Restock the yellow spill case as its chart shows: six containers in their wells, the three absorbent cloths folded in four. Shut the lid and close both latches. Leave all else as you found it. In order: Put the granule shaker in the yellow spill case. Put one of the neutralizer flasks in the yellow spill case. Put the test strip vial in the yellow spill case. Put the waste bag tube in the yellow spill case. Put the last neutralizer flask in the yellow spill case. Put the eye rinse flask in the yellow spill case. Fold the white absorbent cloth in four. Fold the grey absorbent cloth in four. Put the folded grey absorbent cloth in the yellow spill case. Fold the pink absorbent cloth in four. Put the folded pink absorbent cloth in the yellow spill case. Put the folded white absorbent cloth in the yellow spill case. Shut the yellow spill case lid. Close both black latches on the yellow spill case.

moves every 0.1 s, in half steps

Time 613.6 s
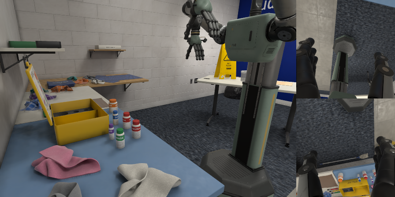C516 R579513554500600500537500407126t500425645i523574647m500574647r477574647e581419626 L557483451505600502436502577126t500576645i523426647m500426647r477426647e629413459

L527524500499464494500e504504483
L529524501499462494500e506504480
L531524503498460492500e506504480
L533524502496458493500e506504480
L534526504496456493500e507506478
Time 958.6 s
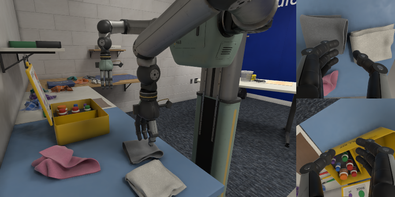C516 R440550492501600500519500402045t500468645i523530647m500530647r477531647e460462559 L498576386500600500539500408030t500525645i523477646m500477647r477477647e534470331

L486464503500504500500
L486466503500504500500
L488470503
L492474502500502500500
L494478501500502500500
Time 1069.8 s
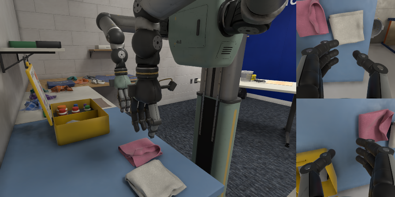C516 R473566434509599486547484413046t500468645i523531647m500531646r477531647e440464506 L498554360500600500544500410031t500525645i523477647m500477647r477477646e554453323

R532550451491496498500 L506488480500502500500
R530552454491496498500 L506488480
R528552454493496496500 L506488480500500500500
R527546459493496496500 L504490483
R524540463493496497500 L503490485
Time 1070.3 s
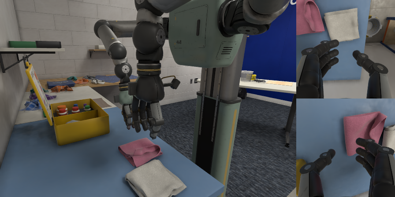C516 R480580421513597480550477416046t500468645i523531647m500531646r477531647e440475493 L499551354500600500543500410031t500525645i523477647m500477647r477477646e558452321

R517528476496498499500 L504492489
R512518483496498499500 L503494493
R506510492
hold
hold
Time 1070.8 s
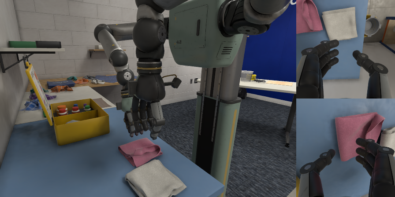C516 R483585416514597478551474418046t500468645i523531647m500531646r477531647e441480489 L499550352500600500543500410031t500525645i523477647m500477647r477477646e560452321

hold
hold
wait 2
R499498504 L501498504
hold
hold
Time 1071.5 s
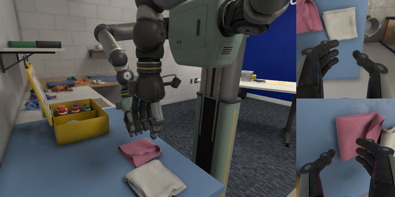C516 R483585417514597478551474418046t500468645i523531647m500531646r477531647e441480490 L499550352500600500543500410031t500525645i523477647m500477647r477477646e560452321

hold
R502504500
R504512499e502504491
R504520499500502500500
R504524499
R504528499
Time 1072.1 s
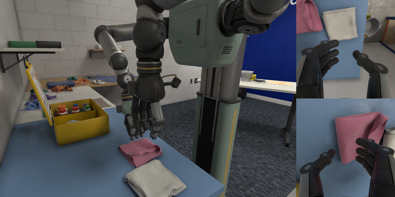C516 R483589416514597478550474417046t500468645i523531647m500531646r477531647e441482488 L499550352500600500543500410031t500525645i523477647m500477647r477477646e559452321

R504528499500502500500
R504528499
R504526499
R504520499
R504514499498502500500
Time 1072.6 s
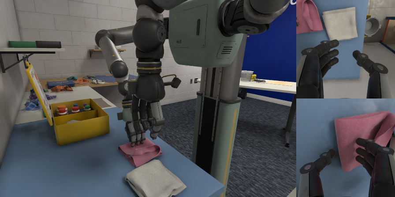C516 R484597415514597478550474417046t500468645i523531647m500531646r477531647e443487487 L499550352500600500543500410031t500525645i523477647m500477647r477477646e559452321

R502508501
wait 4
R500502500
Rt500499500
hold
hold
Rt500503501i500496500m500497500r500496500
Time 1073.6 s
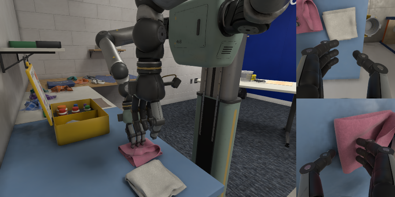C516 R484598415513597478549474417045t500468644i523531647m500531646r477531647e443488486 L499550352500600500543500410031t500525645i523477647m500477647r477477646e559452321

Rt500504501i500495500m500495500r500494500
R502500501t500504500i500495500
Rt500505500i500495500m500495500r500494500
R502500501t500505500i500495500m500495500r500494500
Rt500505500i500495500m500495500r500494500
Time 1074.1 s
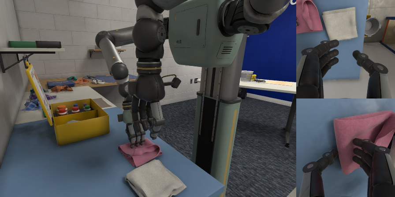C516 R484598415513597478549474417031t500475645i523523647m500524646r477522647e443489487 L499550352500600500543500410031t500525645i523477647m500477647r477477646e559452321

Rt500505500i500495500m500495500r500494500
R500500502t500505500i500495500m500495500r500494500
R502502501t500505500i500495500m500495500r500494500
R502502500t500505500i500495500m500495500r500494499
R502504500t500505500i500494500m500495500r500493499
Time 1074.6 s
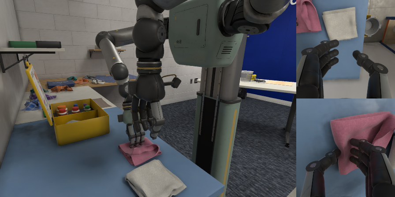C516 R484599415513596477549474417019t500481645i523517647m500517647r477514647e443489486 L499550352500600500543500410031t500525645i523477647m500477647r477477646e559452321

Rt500505500i500494500m500495500
Rt500505500i500494500m500494500r500494500
Rt500505500i500493500m500494500r500494500
Rt500501499i500493499m500493499r500494499
Rt500501499i500492499m500492499r500493499
Ri500492499m500496499r500493499
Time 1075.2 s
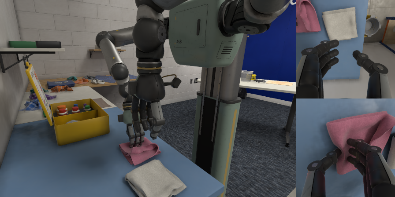C516 R485599415513596477549473417015t500481646i523510648m500513648r477508648e443489486 L499550352500600500543500410031t500525645i523477647m500477647r477477646e559452321

R499506504i500492498r500493499
Rt500502499i500497498r500492499
R499504506t500510497i500493497m500492497r500494497
Rt500517493i500489495m500488495r500491495
Rt500524489i500486494m500485494r500488493
hold
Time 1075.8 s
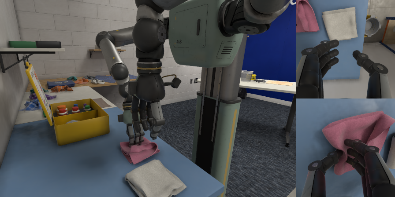C516 R484599415513596477549473417007t500486644i523505646m500510647r477503646e443489487 L499550352500600500543500410031t500525645i523477647m500477647r477477646e559452321

hold
Rt500518491
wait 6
R499506504
R499504504
hold
hold
hold
R501504504
hold
hold
R502492501502500501500
R502482500505502503500
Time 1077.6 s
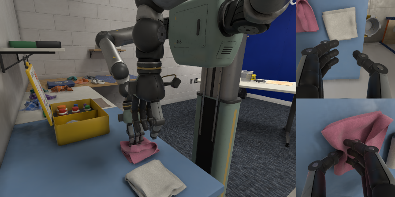C516 R485597415513597478549475417007t500486644i523504646m500510647r477503645e443489486 L499550352500600500543500410031t500525645i523477647m500477647r477477646e559452321

R503470497509502504500
R507456494512502506500
R508442492512504507500
R505434495512506507500
R502430500512510506500e506448466
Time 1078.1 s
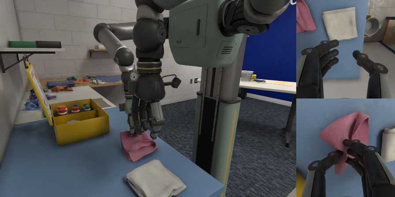C516 R485584413507599487546486413007t500486644i523503646m500510647r477502645e444480478 L499550352500600500543500410031t500525645i523477647m500477647r477477646e559452321

R500430502514516505500e505444470
R497434507513520503500
R496434509511522504500
R493434514511522504500
R490436519511522504500r500493497e505440495
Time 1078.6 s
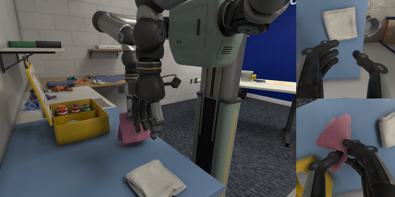C516 R484566415502600497529497404006t500486644i523503645m500510647r477500644e445467473 L499550352500600500543500410031t500525645i523477647m500477647r477477646e559452321

R486444526509524504500e503432505
R483452533507528503500e504436516
R480462539504530501500e501442531
R477464542500532500500e494460546
R474470547500534500500e488480556
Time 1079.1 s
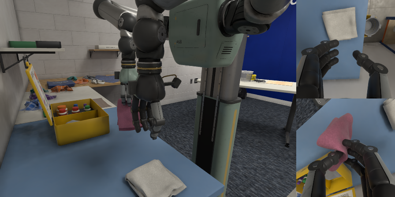C516 R478554424500600500502500400006t500486644i523502645m500510647r477499644e445451480 L499550352500600500543500410031t500525645i523477647m500477647r477477646e560452321

R471472550500534500500e488488562
R469474552500534500500e491488566
R471474552500534500500e493486567
R476476547502530500500e500478553
R479480542502526500500e506470544
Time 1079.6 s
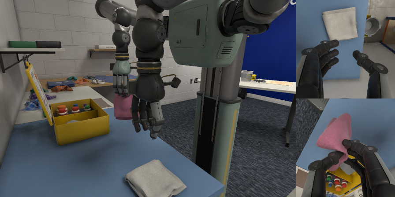C516 R470548437500600501472501404006t500487644i523502645m500510647r477499644e443447497 L499550352500600500543500410031t500525645i523477647m500477647r477477646e560452321

R485484532500520500500e506476536
R490488521500514500500
R494494512
hold
hold
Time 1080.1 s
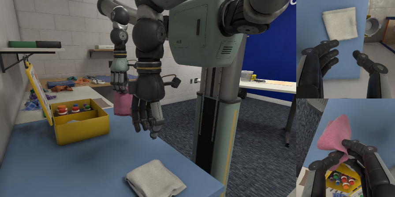C516 R468546441500600501464501407005t500488643i523501645m500510647r477498644e444443503 L499550352500600500543500410031t500525645i523477647m500477647r477477646e559452321

hold
hold
hold
L502498501
hold
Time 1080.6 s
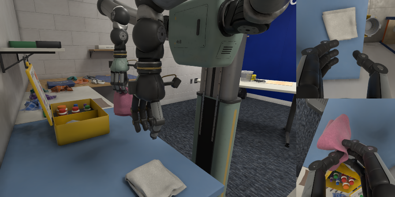C516 R468546441500600501464501407005t500488643i523501645m500510647r477498644e444443503 L499550352500600500543500410031t500525645i523477647m500477647r477477646e560452321

hold
hold
hold
hold
hold
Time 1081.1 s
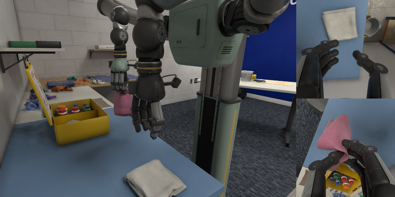C516 R468546441500600501464501407005t500488643i523501645m500510647r477498644e444443503 L499550352500600500543500410031t500525645i523477647m500477647r477477646e560452321

hold
R498500509500504500500t500515493i500494497r500496498
R493502516500508500500t500511495i500496498m500490496r500498499
R487504526502512500500t500509496i500497499m500492497r500499500
R483504535502516500500t500507497i500498499r500501500
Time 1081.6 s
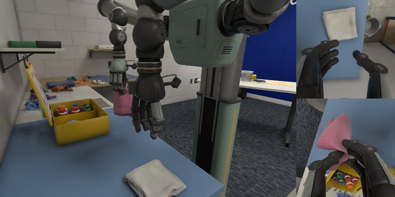C516 R466547445501600502457502410005t500487643i523502645m500510647r477499644e444444506 L499550352500600500543500410031t500525645i523477647m500477647r477477646e560452321

R479506542501520498500t500506498i500499500m500493498
R476506547501522498500t500505498
R474508547501522498500m500494498
R474508545503524497500t500505498r500500501
R476508547503524497500e507508546
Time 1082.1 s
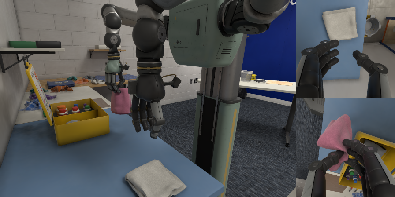C516 R459549457504600503439505421006t500487644i523503646m500510647r477501645e444448520 L499550352500600500543500410031t500525645i523477647m500477647r477477646e560452321

R476508545503524497500
R473512543503524497500
R473516541505522495500
R470522538506518492500t500504498
R468526532510516489500t500504499
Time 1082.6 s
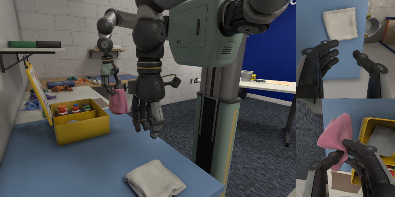C516 R452554469510599506425512435006t500487644i523503646m500510647r477501646e446452531 L499550352500600500543500410031t500525645i523477647m500477647r477477646e560452321

R467526524510516489500
R462528515510516489500
R457524502507512488500
R455518490507508488500e485504454
R454512480506506488500e485502444
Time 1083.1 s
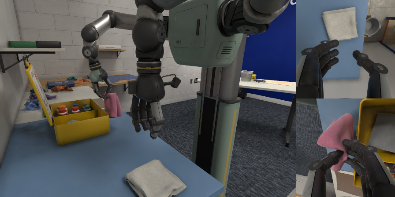C516 R440560470523597512421526445006t500486644i523502646m500510647r477501646e444456525 L499550352500600500543500410031t500525645i523477647m500477647r477477646e560452321

R455510476504506491500e486508440
R457510473504506491500e487512437
R457512475504504491500e489512429
R457514475503504493500
R459514475501504496500
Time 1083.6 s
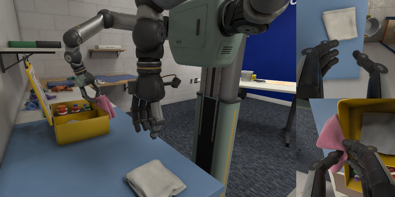C516 R428564463532594514421535450006t500486644i523502646m500510647r477501646e441459508 L499550352500600500543500410031t500525645i523477647m500477647r477477646e560452321

R459516475501504496500
R460518477501504496500
R464518478501504496500
R469514483
R478510487500502498500
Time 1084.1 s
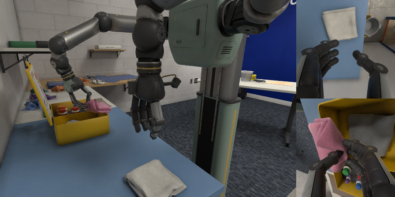C516 R417569457536592514421538453006t500486644i523502646m500510647r477501646e440465492 L499550352500600500543500410031t500525645i523477647m500477647r477477646e560452321

R486506493
R495502497
R500500500
hold
hold
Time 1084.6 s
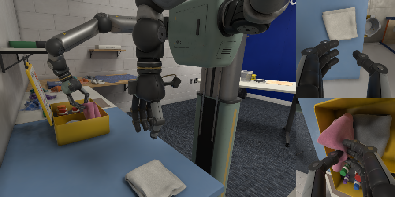C516 R416570456537592514421539453006t500486644i523502646m500510647r477501646e441467488 L499550352500600500543500410031t500525645i523477647m500477647r477477646e560452321

hold
hold
hold
R505496503
hold
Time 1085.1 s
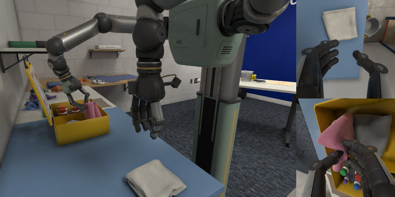C516 R416569456536592514421538453006t500486644i523502646m500510647r477501646e441467489 L499550352500600500543500410031t500525645i523477647m500477647r477477646e560452321

R504498501
hold
hold
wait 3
R498500500
R491502498499502502500
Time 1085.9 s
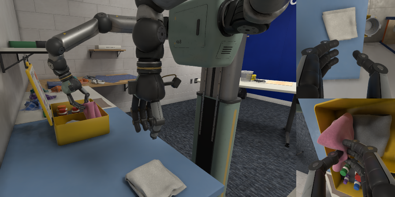C516 R416570456536592514421539453006t500486644i523502646m500510647r477501646e441467488 L499550352500600500543500410031t500525645i523477647m500477647r477477646e560452321

R486506495496502507500
R482508494494500510500
R478510493493500512500
R473512490491500514500
R473516490489500515500
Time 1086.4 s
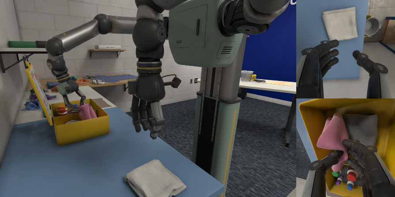C516 R410573453528596509417528451006t500486644i523502646m500510647r477501646e440468491 L499550352500600500543500410031t500525645i523477647m500477647r477477646e560452321

R475520491489500515500
R480524492488502517500
R484526492486502518500
R488528494488500517500
R493530497491500514500
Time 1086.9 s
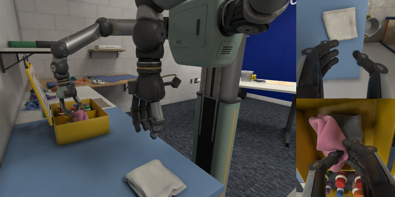C516 R403580450513599498414511449006t500487644i523502646m500510647r477501646e439471500 L499550352500600500543500410031t500525645i523477647m500477647r477477646e560452321

R498530500493500512500
R500526500493500512500
R502520500
R500514502497500505500
hold
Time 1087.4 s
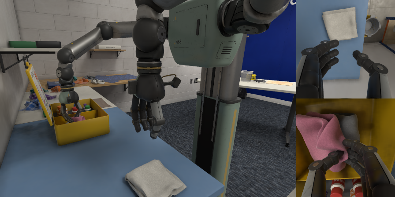C516 R403587450506600493414501449006t500487644i523503646m500510647r477501646e439474505 L499550352500600500543500410031t500525645i523477647m500477647r477477646e560452321

R502500501
hold
hold
R502498500499500502500m500494498
R502498500497500505500t500500499i500505501m500499499r500505501
R502498500494500510500t500492500i500515501m500508499r500517501
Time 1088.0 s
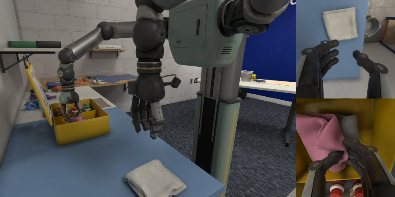C516 R403587450503600492414499449006t500487644i523504646m500511648r477502646e440474506 L499550352500600500543500410031t500525645i523477647m500477647r477477646e560452321

R500498500494500512500t500486501i500521500m500514499r500519500
R500498500494500510500t500486501i500518500m500515499r500517500
R502496500495500505500t500491501m500509500r500513500
hold
R502498500r500504500
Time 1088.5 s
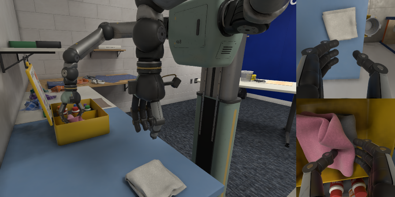C516 R402587450497599488414491449035t500473645i523525646m500526646r477525646e440474511 L499550352500600500543500410031t500525645i523477647m500477647r477477646e560452321

Ri500501500
hold
hold
R500498500497500505500
R500496498494500510500
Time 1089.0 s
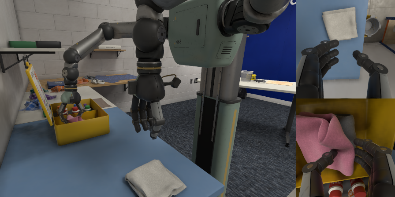C516 R402587449495599486415488449035t500473645i523526647m500526647r477526646e440474512 L499550352500600500543500410031t500525645i523477647m500477647r477477646e560452321

R498496499491500514500
R497494497488500517500
R497494497488500519500
R495494497486500520500
R495496495486500520500
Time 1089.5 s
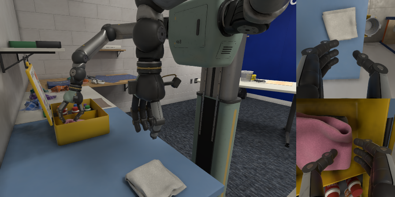C516 R400586448479595476418469452035t500473645i523526647m500526647r477526646e441475522 L499550352500600500543500410031t500525645i523477647m500477647r477477646e560452321

R495496495488500519500
R492494494489500521500
R492494494488500519500
R497494495489500515500
R497496497493500512500
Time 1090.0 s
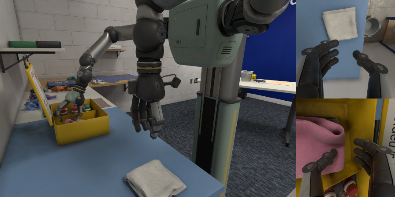C516 R398585446464587467425452455035t500473645i523526647m500526647r477526646e444478529 L499550352500600500543500410031t500525645i523477647m500477647r477477646e560452321

R498496499
R502498500499500502500
hold
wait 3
R502498500
R501498498
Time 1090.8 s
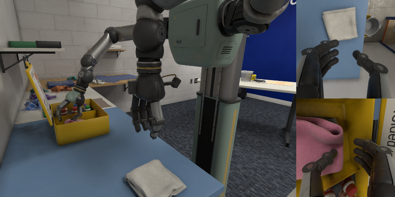C516 R398585446462586466426450456035t500473645i523526647m500526647r477526646e444478530 L499550352500600500543500410031t500525645i523477647m500477647r477477646e560452321

hold
hold
hold
R505488503503500497500t500496500i500503500m500504500r500503500 L505498497
R510474506505498497500t500495500i500505500m500505500r500505500e496476493 L509498494
R518456506509498494500e496466493 L514496489
